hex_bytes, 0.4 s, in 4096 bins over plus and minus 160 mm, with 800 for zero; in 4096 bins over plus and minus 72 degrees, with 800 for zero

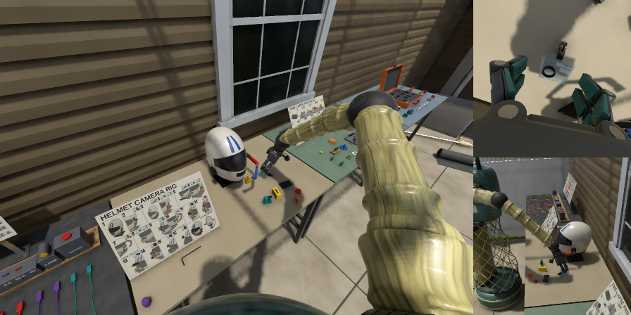R 196 784 854, -23 95 20, -60 2 -80, 89. Base. Head -15 40. Camera 1683, 0 64 77, 100 0 0

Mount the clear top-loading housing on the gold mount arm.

7F48158337F97FA7FB34B7FF8007FF800800
